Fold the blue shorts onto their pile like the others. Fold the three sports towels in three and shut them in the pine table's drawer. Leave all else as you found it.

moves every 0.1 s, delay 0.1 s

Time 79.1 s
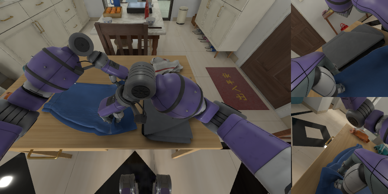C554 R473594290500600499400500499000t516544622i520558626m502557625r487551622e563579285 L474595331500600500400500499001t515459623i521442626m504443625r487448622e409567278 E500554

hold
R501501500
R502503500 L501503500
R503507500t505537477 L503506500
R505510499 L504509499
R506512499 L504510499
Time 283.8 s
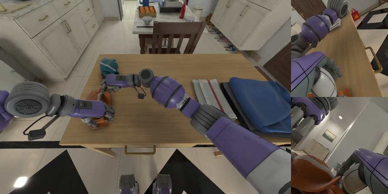C554 R451602331433574499426433500000t513547621i521555625m503547622r487548622e555582284 L457602292499600500406499466046t515484625i521423625m504422625r487422622e377537242 E500554

L500506499
L500510500
L500513500e501501504
L500514501501501501500
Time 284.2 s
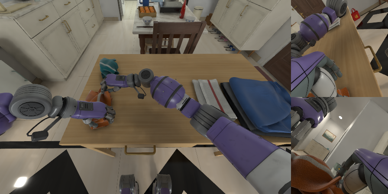C554 R451602331433574499426433499000t513547621i521555625m503547622r487548622e555582284 L457605292500600500406499466046t515484625i521423625m504422625r487422622e377538242 E500554

L499513502
L498512505
L497508507
L498506507
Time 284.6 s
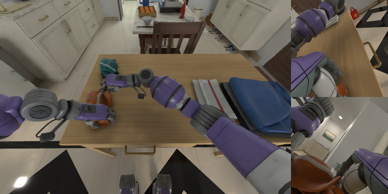C554 R451602331433574499426433499000t513547621i521555625m503547622r487548622e555582284 L457610293499600501406499467046t515484625i521423625m504422625r487422622e378539244 E500554

L499505504
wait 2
Lt499500500
hold
L500501500
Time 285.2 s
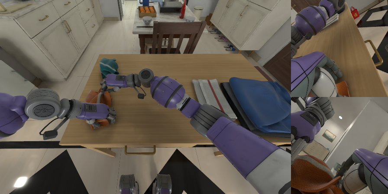C554 R451602331433574499426433499000t513547621i521555625m503547622r487548622e555582284 L456612294499600501406499467046t515484625i521423625m504422625r487422622e378540245 E500554

L500502500t499501500
L500504500
L500505500
hold
hold
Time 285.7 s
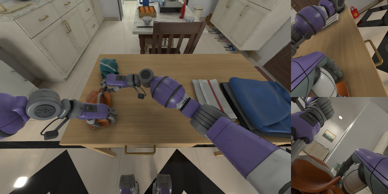C554 R451602331433574499426433499000t513547621i521555625m503547622r487548622e554582284 L457612294498600501406499467047t515485624i521423625m504422625r487422622e378540245 E500554

Lt499500500
Li500499500
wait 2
R500499504500500498500
R502497508500500497500
R503495512500500495500 Lt499499500
R504495514500500494500
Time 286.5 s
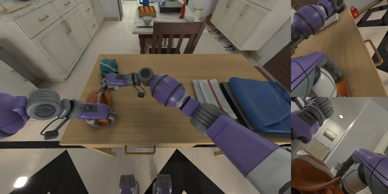C554 R452601332434575500425434499000t513547621i521555625m503547622r487548622e554581285 L457612294498600501406498467047t515484624i521423625m504422625r487422622e378540246 E500554

R504494516500500494500e498482514
R504495517500500494500
R504494516500500494500
R504494515500500494500 Li501499501
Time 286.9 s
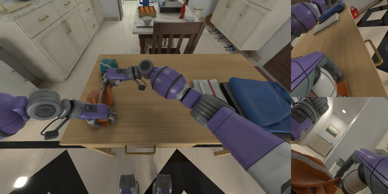C554 R454599339441580500420441499000t513547621i521555625m503547622r487548622e553574290 L457612294498600501406498467047t515484624i521422625m504422625r487422622e378540246 E500554

R503495513500500495500
R503497509500500496500
R501499505 L499504499
Li500498500
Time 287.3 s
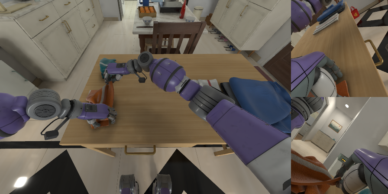C554 R455597344446584499416446499000t513547621i521555625m503547622r487548622e551569294 L457612295499600501406499467047t515484624i521423626m504422625r487422622e378540245 E500554

hold
L499504499499500500500
hold
L500504500t499500500
hold
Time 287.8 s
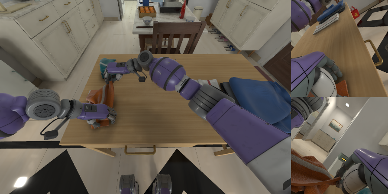C554 R455597344447585499415447499000t513547621i521555625m503547622r487548622e551569294 L456612294499600500406499467047t515484624i521422626m504422625r487422622e378540245 E500554

Lt500498500i500502500m500502500r500502500
Lt501490499i500505499r500506500
L500504500500500501500t502479496i500512498m500506499
Lt503464489i499521495m500510497
Lt505460484i499524493m501513496r500504500
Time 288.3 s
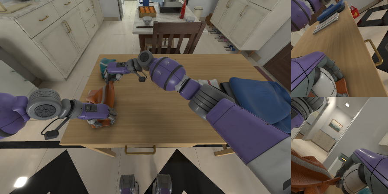C554 R455597344447585499415447499000t513547621i521555625m503547622r487548622e551569294 L456612294498600500406498467030t515472623i521430624m504426625r487427622e379540246 E500554

Lt503474489i499517495m501511497r500506500
Lt502490498i500510498m500507500r500507500
L499503500499500501500t501498500i500508499m500503501r500507500
Lt501502502i500506500m500501502r500506500
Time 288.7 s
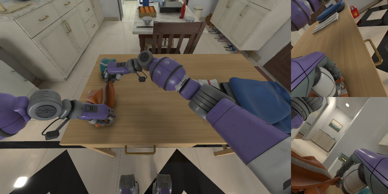C554 R455597344447585499415447499000t513547621i521555625m503547622r487548622e551569294 L457613294498600500406498467002t516454618i521438623m504437623r487434622e379541246 E500554

Lt500504503i500504500r500505500
R500500500 Lt500504503i500503500m500500501
Lt500505502i500500501r501500500
Lt500510503i500497501m499500501r500497500
Lt500512504i500497502
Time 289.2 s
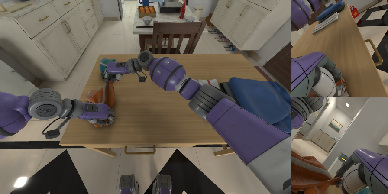C554 R455597344447585499415447499000t513547621i521555625m503547622r487548622e551569294 L457613295498600500406498467005t515459621i521440624m504437624r487439622e379541246 E500554

Lt500508503i500498501m500501501r500500499
L499505499499500502500t500501501i500500501r500504500
L499505499t502486495i500508497m501505498r500505500
Lt504472486i500516493m500509496r500504500
